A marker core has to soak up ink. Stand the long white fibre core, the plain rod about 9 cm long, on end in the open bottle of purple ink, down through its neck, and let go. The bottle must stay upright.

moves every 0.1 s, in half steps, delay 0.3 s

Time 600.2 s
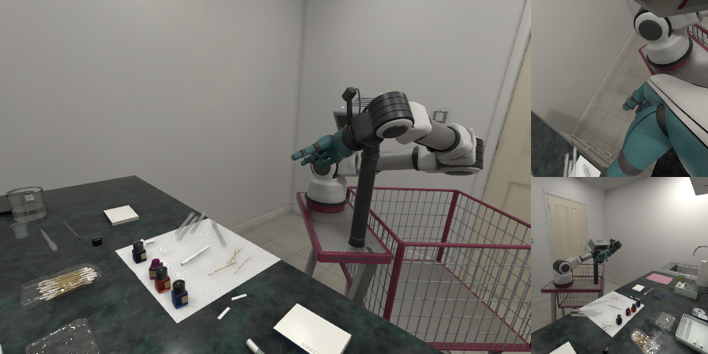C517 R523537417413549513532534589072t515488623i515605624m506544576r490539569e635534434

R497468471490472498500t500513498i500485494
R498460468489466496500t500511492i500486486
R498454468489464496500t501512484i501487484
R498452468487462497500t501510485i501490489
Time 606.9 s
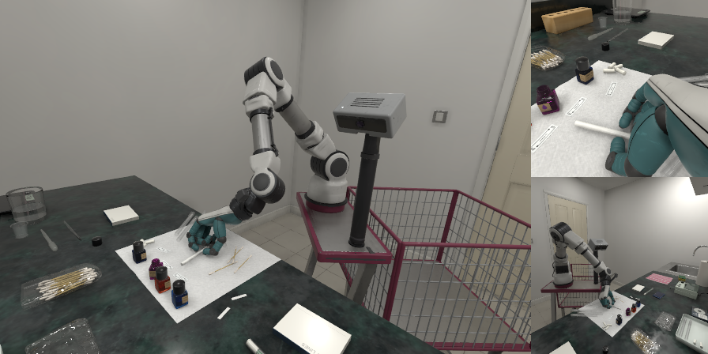C517 R462594393473584453413500549006t518532607i518562608m506543574r490540566e497486473

Ri500495500
Rt500496500i500495500
Rt500498499i500499499
Rt500502499i500498498m500500498r500500498
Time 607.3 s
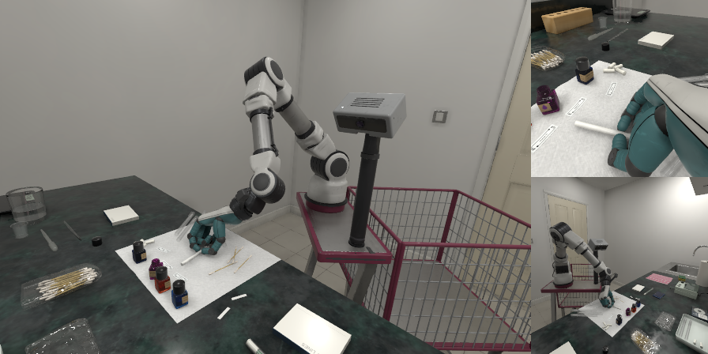C517 R462594393473584453413500549000t518537607i519555609m506543574r490540566e497486473

R499500498m500500497r500500497
R499496498t500503499i500498499m500500497r500500497
R499490498m500500497r500500497
R500484497m500500497r500501498
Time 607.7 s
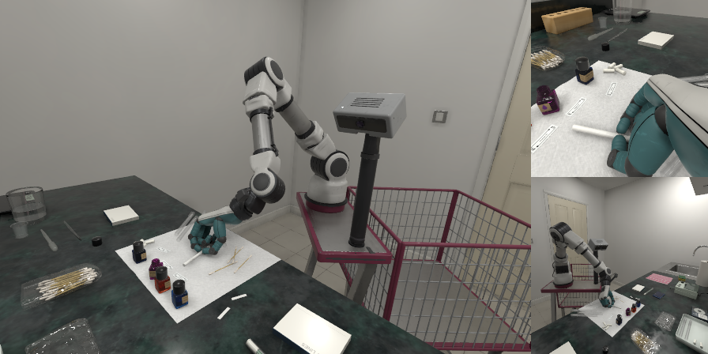C517 R462593393473584453413500549000t518535606i519553608m506543573r490540565e497486473

R500476497r500501498
R500468497
R500460500
R502456499
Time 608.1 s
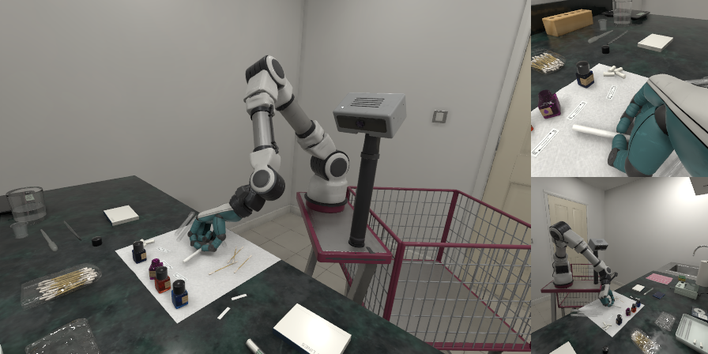C517 R462590393473584453413500549000t517535606i519554608m506543569r490541561e499484475

R500458497
R497466497e513484516
R499478498
hold
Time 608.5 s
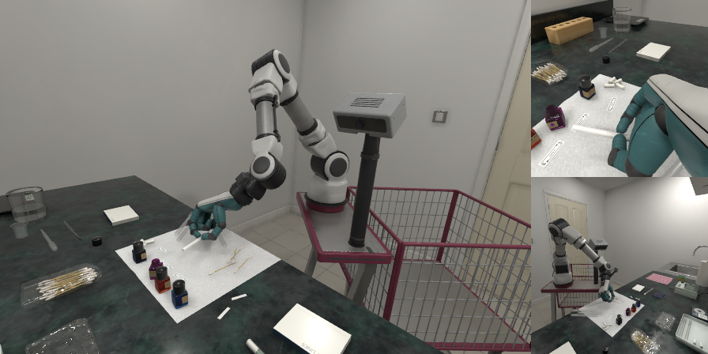C517 R462581393473584452413500549000t517536606i519554608m506543569r490541561e504478478

R500500497
hold
hold
R496504498500494513500
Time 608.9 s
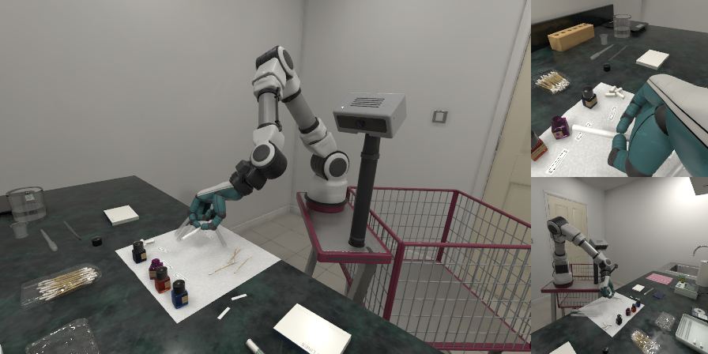C517 R462577393473584453413500549000t517536606i519554608m506543569r490541561e505477480

R490504498501486527500
R486502496504484533500
R485502497506484533500
R486500496508484535500
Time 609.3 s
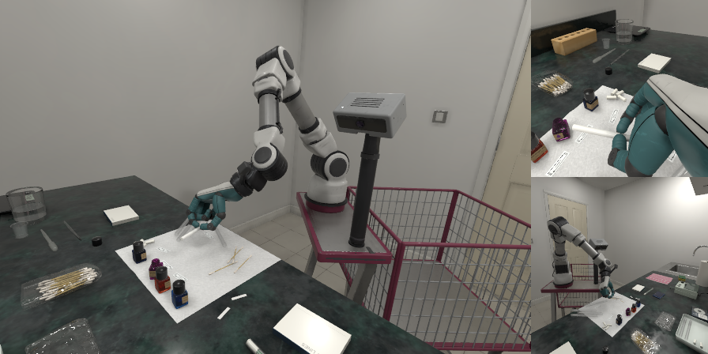C517 R460577393466581451410488543000t517536606i519554608m506543569r490541561e505477479

R486498496510486535500
R487496493513486536500
R487496493515488534500
R487494493519488533500
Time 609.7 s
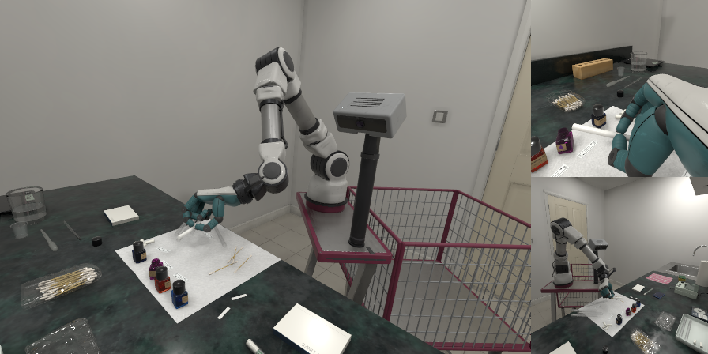C517 R457576393452574452412464531000t517536606i519554608m506543569r490541561e505479474

R488492492521490532500e494514479
R487490490522490531500
R488490489525490528500
R490490490527492527500
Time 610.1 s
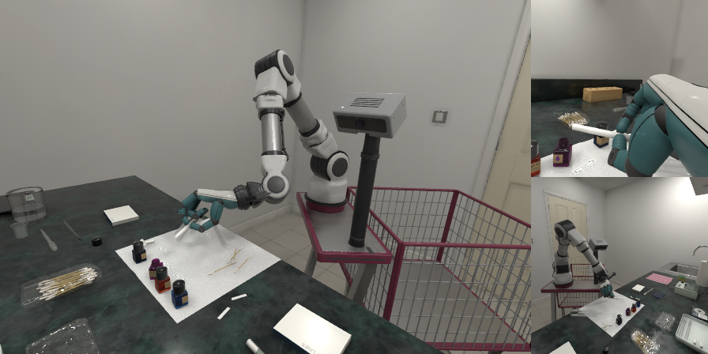C517 R454574392439567458422440517000t517536606i519554608m506543569r490541561e504482469

R491488489529492526500
R490488488529492523500
R492486486532494523500
R494488487532494520500
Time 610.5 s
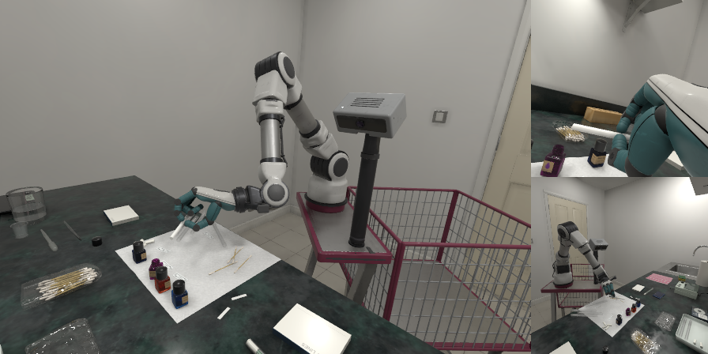C517 R451570390429562467434425498000t517536606i519554608m506543569r490541561e505483465

R496488483534494519500
R493488482535494515500
R495488481537494514500
R495488481537496514500
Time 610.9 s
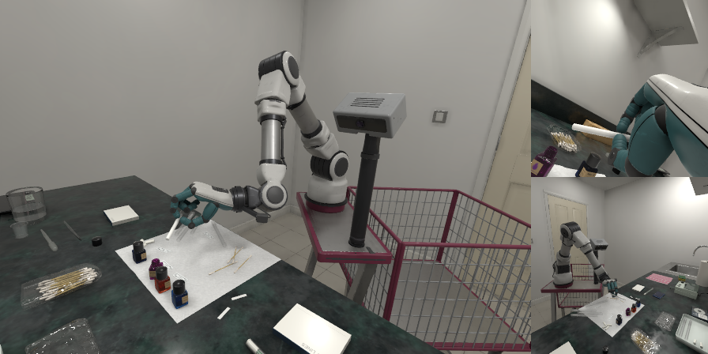C517 R450568388423559476445419480000t517536606i519554608m506543569r490541561e508482462

R495490481537496511500
R495490478538496508500
R495492478538496505500
R494494477539496504500
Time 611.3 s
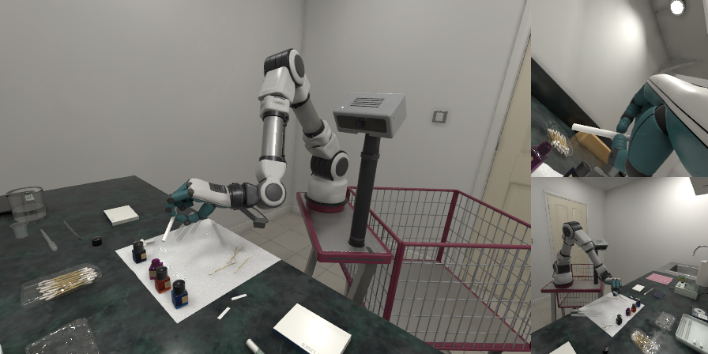C517 R448564385418556489454423456000t517536606i519554608m506543569r490541561e512480461

R494496477540496501500
R494498474538496500500
R494498474537496498500
R494500474539498497500e506498495
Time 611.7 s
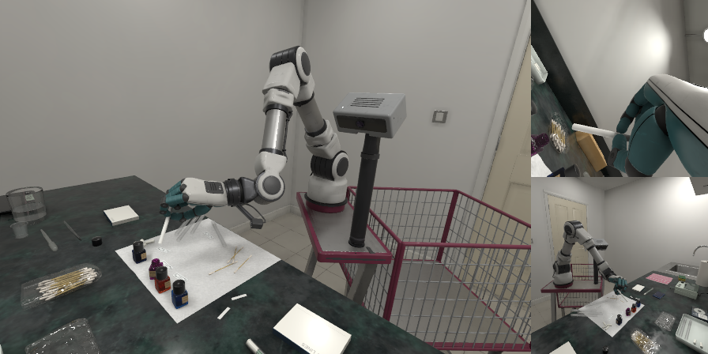C517 R447562381416554505458440432000t517536606i519554608m506543569r490541561e516479460

R493502475539498494500
R491504473539496491500
R491506473538496490500
R490508475538498490500
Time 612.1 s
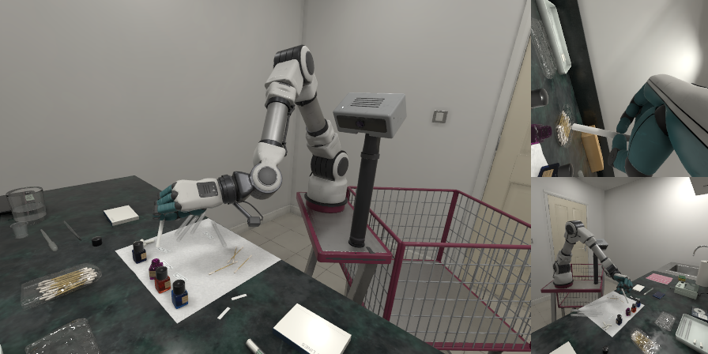C517 R445562377417553517458459419000t517536606i519554608m506543569r490541561e518479458

R491512476535498490500
R494516479525498490500
R494520487515498493500
hold
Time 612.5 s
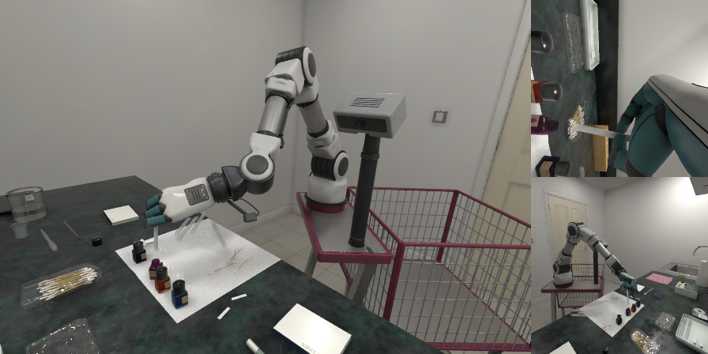C517 R444563372421553530457486411000t517536606i519554608m506543569r490541561e519480455

Ri501497498
hold
R500504497
hold
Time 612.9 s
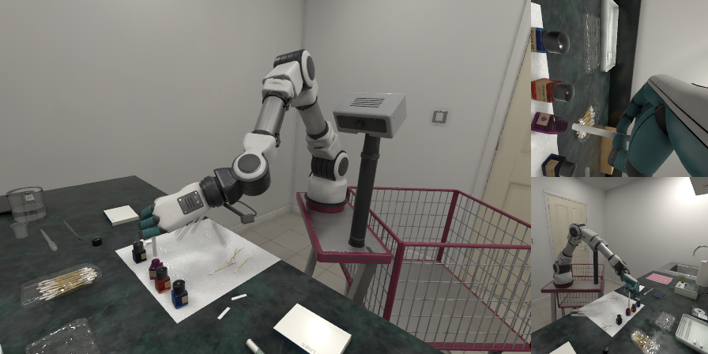C517 R443566371422553533458493410000t517536606i519554608m506543569r490541561e518482453

hold
hold
R499504498
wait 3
R502506499503500503500
R500508500503500507500
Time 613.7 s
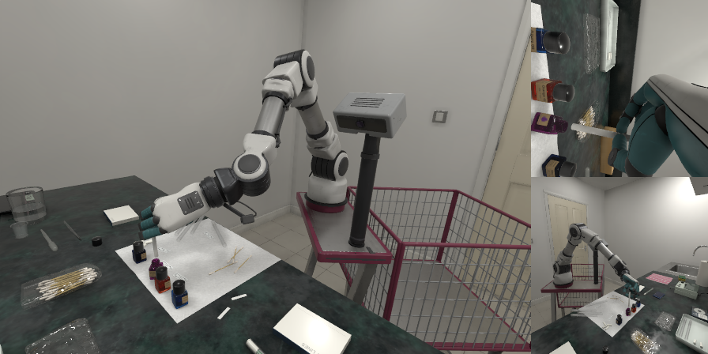C517 R443566371422553533458493410000t517536606i519554608m506543569r490541561e518482453

R500508500502500509500
R500508497501500507500
R500512497
R500516497
R499520498
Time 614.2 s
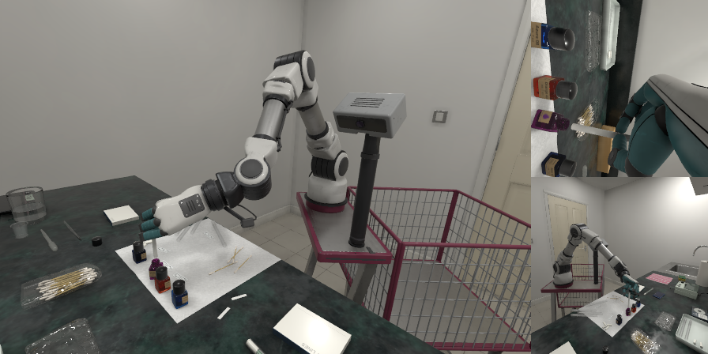C517 R443567371420549533458493410000t517536606i519554608m506543569r490541561e518483452

R499526498
R499530498
R500528497
R500526497
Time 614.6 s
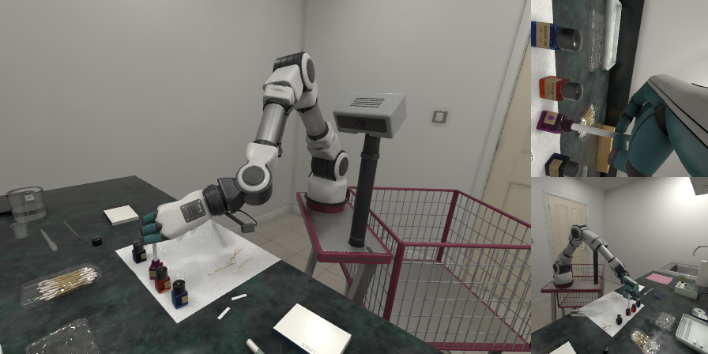C517 R443570371419548533458492410000t517536606i519554608m506543569r490541561e517485450

R500526497
R499524498
R500518500
R502512499
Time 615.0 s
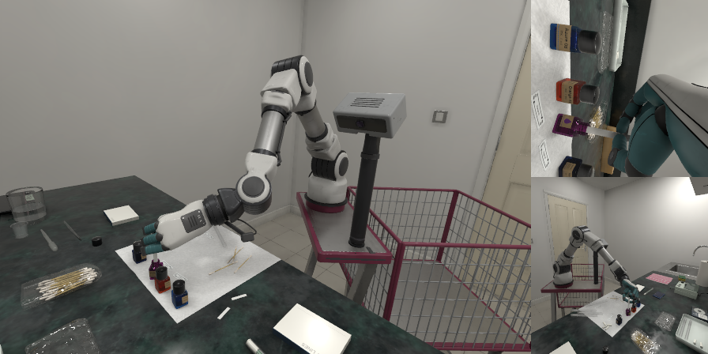C517 R443576371419548533458492410000t517536606i519554608m506543569r490541561e516487448

Rt501502500
hold
hold
hold
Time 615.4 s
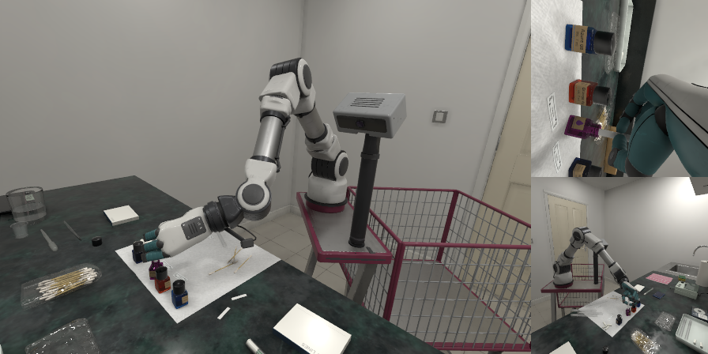C517 R443578371419548533458492410000t517536606i519554608m506543569r490541561e515488447

hold
Rt500501499i500499499
Rt500499500i500501500
Rt500497500i500503500
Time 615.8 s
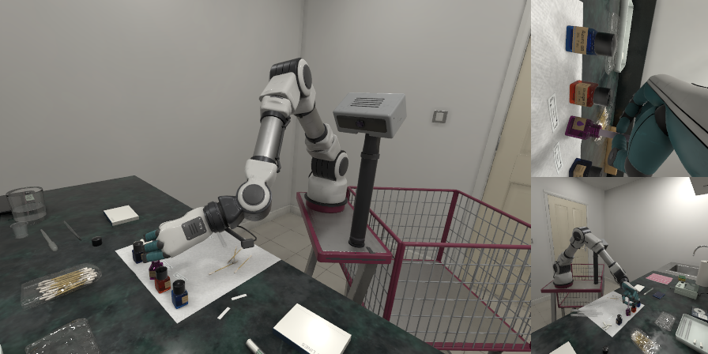C517 R443578371419548533458492410000t518535607i519553608m506543569r490541561e515488447

Rt500495502i500505500
Rt500494501i499509500m500500502r500500502
Rt500497499m500500504r500499503
Rt500499499i499505500m500500504r500499504
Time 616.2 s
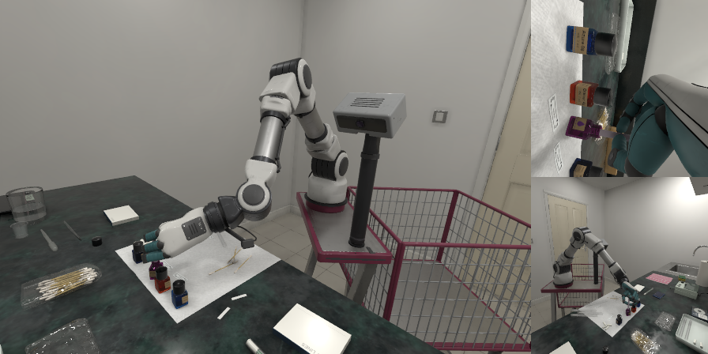C517 R443578371419548533458492410002t517533607i519556608m506543569r490541561e515488447

Ri499502500m500500503
R508500494t500497500i499503500r500500502
R520494489t500499500i499501500
R537484483t499495500i499505500m500500501
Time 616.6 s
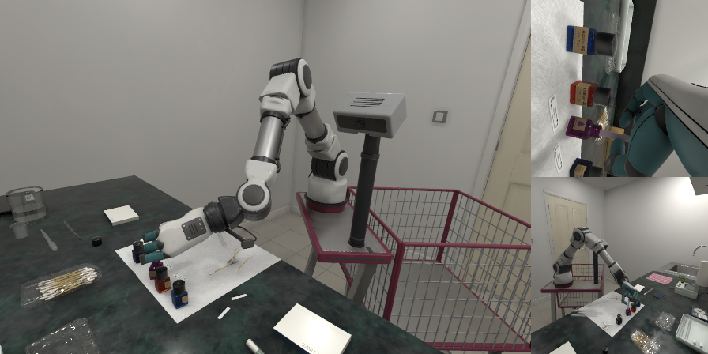C517 R443578371419548533458492410009t517530607i518564608m506543573r490540564e515488447

R551472477t500497500i500502500
R558462473t499494500i499506500
R560458472t500497500i500502500
R554460477t499494500i499506500
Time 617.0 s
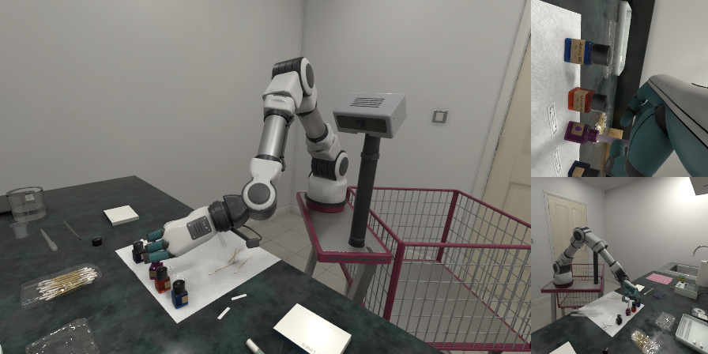C517 R449575369419548533458492409014t517526607i517568608m506543574r490540566e519486447

R543466480
R526478487
R512492493
hold
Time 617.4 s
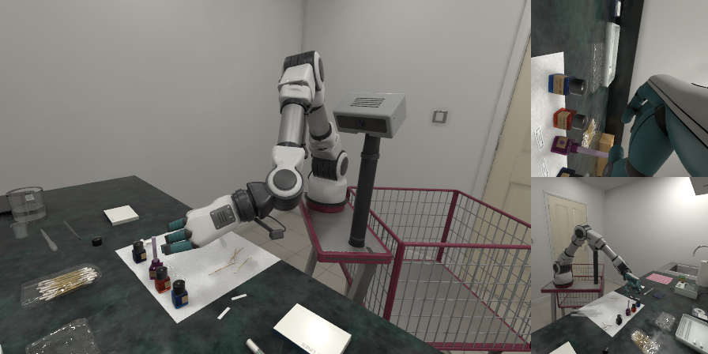C517 R461565364419548533458492409024t516520607i516574608m506543574r490540566e525482447

hold
hold
hold
hold
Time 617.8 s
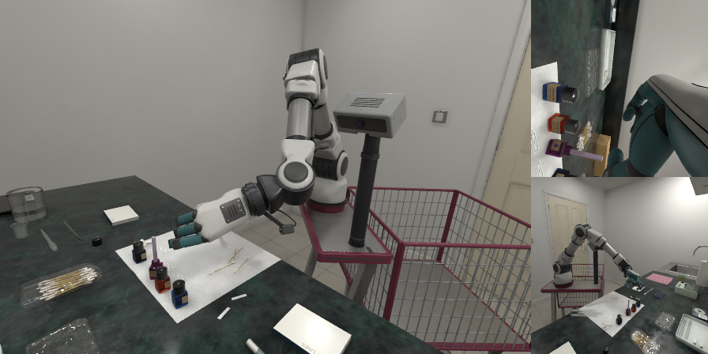C517 R463564363419548533458492410026t516519606i516575608m506543574r490540566e526482447

hold
hold
hold
R500502497
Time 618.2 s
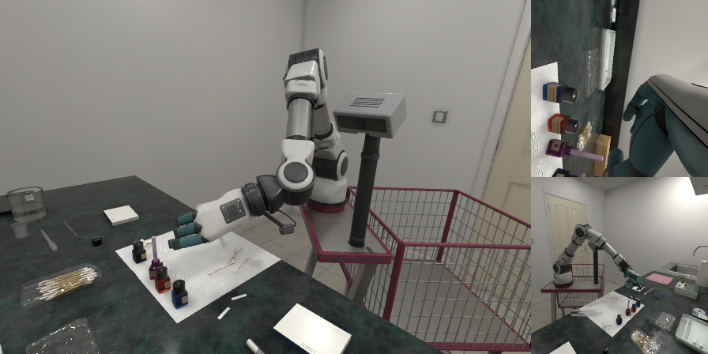C517 R463564363419548533458492410026t516519606i516575608m506543574r490540566e526482447

hold
hold
hold
hold
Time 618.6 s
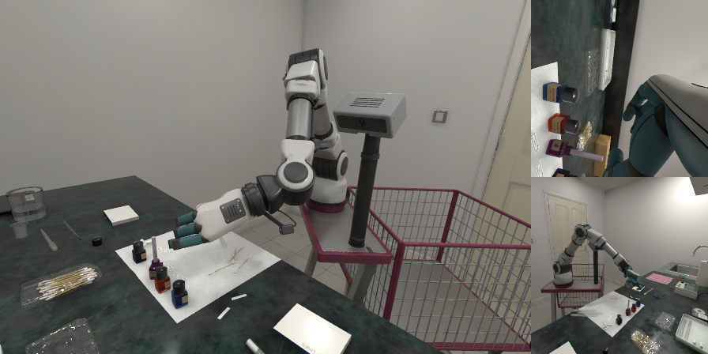C517 R463564363419548533458492410026t516519606i516575608m506543574r490540566e526482447

hold
hold
hold
hold
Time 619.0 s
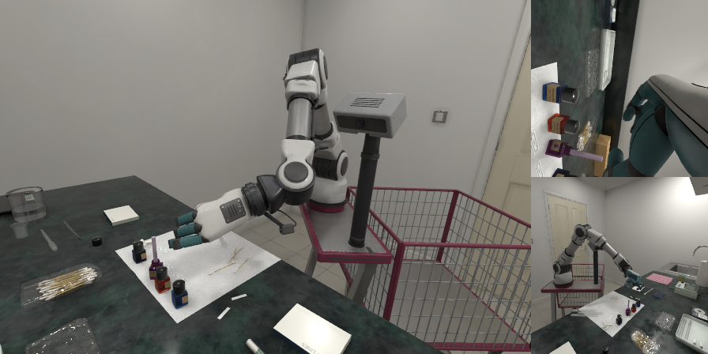C517 R463564363419548533458492410026t516519606i516575608m506543574r490540566e526482447

done
